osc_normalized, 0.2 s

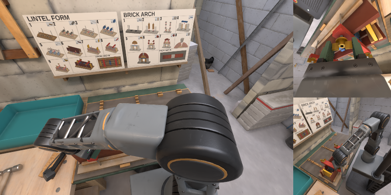R 256 327 203, 17 -12 -98, 57 82 0, 51. Base. Head -12 44. Camera 20 150 677, 70 -15 -69, -21 -98 0

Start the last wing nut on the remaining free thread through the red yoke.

[-0.002, -0.004, -0.001, 0.002, 0.002, -0.114, 0.12, 0.000, 0.000, 0.000, 0.000, 0.000]
